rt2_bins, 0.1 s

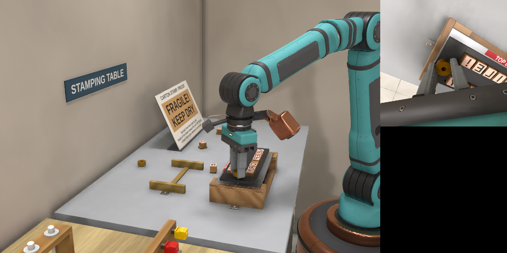R 601 418 92, 0 1 -100, 40 -92 -1, 26. Camera 714 1428 527, 1 -96 -29, -100 -1 -1

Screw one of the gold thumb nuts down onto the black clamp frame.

0 128 128 128 129 128 86 214
